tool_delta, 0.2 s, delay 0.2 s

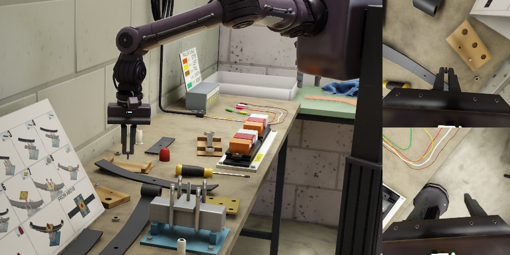R 476 441 2432, 1 100 0, 85 0 53, 79. L -143 489 1610, 0 100 0, -99 0 -11, 8. Base. Camera 609, 1 25 97, 100 -5 0

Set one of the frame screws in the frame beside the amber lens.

R500500500 L433435490500499507497 B500500500
